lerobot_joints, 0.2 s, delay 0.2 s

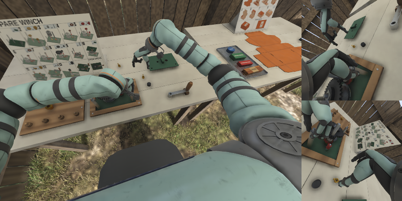R joints 63 43 -37 88 105 -87 5, 557 -104 116, 0 0 -100, 40 92 0, 45, tips 13 0 105, 13 79 106, 5 37 62. L joints 77 36 -70 120 73 -100 105, 427 -19 84, 0 0 -100, -91 42 0, 12, tips 13 -24 105, 20 -47 106, 5 -50 106. Torso joints 241. Base. Camera 130 -21 499, 47 -17 -87, -28 -96 4
{"right_j1.pos": 63.3, "right_j2.pos": 42.7, "right_j3.pos": -37.2, "right_j4.pos": 88.5, "right_j5.pos": 105.1, "right_j6.pos": -87.5, "right_j7.pos": 5.5, "right_grip.pos": 56, "right_thumb_x.pos": 12.9, "right_thumb_y.pos": -0.4, "right_thumb_z.pos": 105.2, "right_index_x.pos": 12.8, "right_index_y.pos": 78.5, "right_index_z.pos": 106.0, "right_middle_x.pos": 5.4, "right_middle_y.pos": 36.5, "right_middle_z.pos": 61.8, "left_j1.pos": 76.9, "left_j2.pos": 35.7, "left_j3.pos": -69.5, "left_j4.pos": 120.0, "left_j5.pos": 72.6, "left_j6.pos": -100.4, "left_j7.pos": 104.9, "left_grip.pos": 15, "left_thumb_x.pos": 12.8, "left_thumb_y.pos": -24.4, "left_thumb_z.pos": 104.8, "left_index_x.pos": 20.4, "left_index_y.pos": -47.1, "left_index_z.pos": 105.7, "left_middle_x.pos": 5.3, "left_middle_y.pos": -50.5, "left_middle_z.pos": 105.7, "t1.pos": 241.2, "forward.pos": 0.0, "left.pos": 0.0, "turn_left.pos": 0.0}

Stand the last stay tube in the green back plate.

{"right_j1.pos": 61.7, "right_j2.pos": 45.7, "right_j3.pos": -35.4, "right_j4.pos": 87.5, "right_j5.pos": 97.2, "right_j6.pos": -84.7, "right_j7.pos": 16.1, "right_grip.pos": 62, "right_thumb_x.pos": 12.9, "right_thumb_y.pos": -3.4, "right_thumb_z.pos": 104.4, "right_index_x.pos": 12.8, "right_index_y.pos": 81.3, "right_index_z.pos": 105.2, "right_middle_x.pos": 5.4, "right_middle_y.pos": 36.5, "right_middle_z.pos": 62.8, "left_j1.pos": 80.9, "left_j2.pos": 37.1, "left_j3.pos": -67.2, "left_j4.pos": 121.2, "left_j5.pos": 78.9, "left_j6.pos": -102.5, "left_j7.pos": 105.8, "left_grip.pos": 33, "left_thumb_x.pos": 12.7, "left_thumb_y.pos": -18.4, "left_thumb_z.pos": 104.8, "left_index_x.pos": 20.3, "left_index_y.pos": -57.7, "left_index_z.pos": 105.7, "left_middle_x.pos": 5.3, "left_middle_y.pos": -58.7, "left_middle_z.pos": 105.7, "t1.pos": 241.1, "forward.pos": 0.0, "left.pos": 0.0, "turn_left.pos": 0.0}
